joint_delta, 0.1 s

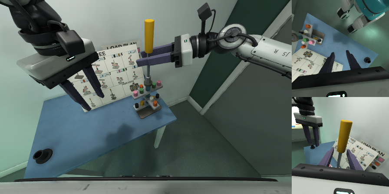R joints 88 50 -81 107 -51 33 -40, 495 12 1122, 20 93 -31, 98 -21 0, 54. L joints 131 46 -107 121 -59 88 -47, 346 172 1056, 0 -1 -100, -89 46 -1, 48. Torso joints 343. Base. Head 0 50. Camera 147 0 1308, 65 0 -76, 0 -100 0

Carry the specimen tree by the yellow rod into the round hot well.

R500498498499498497502500 L504530471532483484586500 T499
